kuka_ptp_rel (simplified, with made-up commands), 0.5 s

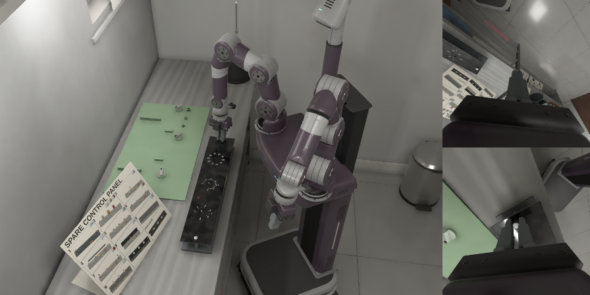R joints 49 14 42 121 -6 3 -83, 217 -370 903, 0 0 -100, -65 76 0, 14. L joints 37 -11 8 131 11 44 -45, 290 328 1146, 21 0 -98, 1 100 0, 0. Torso joints 760. Base. Camera 712 1081 2309, -23 -68 -69, -94 35 -3

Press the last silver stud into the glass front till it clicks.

R: PTP_REL {A1 0.07, A2 -1.08, A3 4.04, A4 -3.13, A5 0.39, A6 0.21, A7 -0.45}
R: GRIP(0.2)
L: PTP_REL {A1 -0.21, A2 0.51, A3 -1.35, A4 0.39, A5 -0.19, A6 0.40, A7 0.39}
SET_torso({t1 -2.4})
